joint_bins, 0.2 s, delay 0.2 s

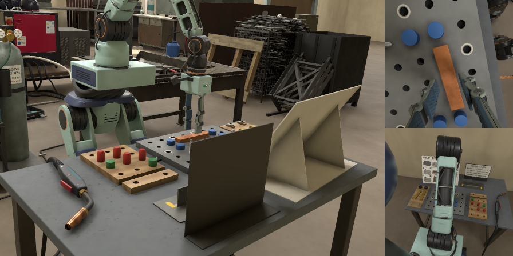R joints -2 34 12 121 -15 26 -65, 430 85 72, 0 0 -100, -100 0 0, 41. Torso joints 377. Base. Camera 1393 -827 488, -69 65 -31, 67 74 7

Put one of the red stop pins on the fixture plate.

151 127 129 124 129 133 105 63 128 128 128 128
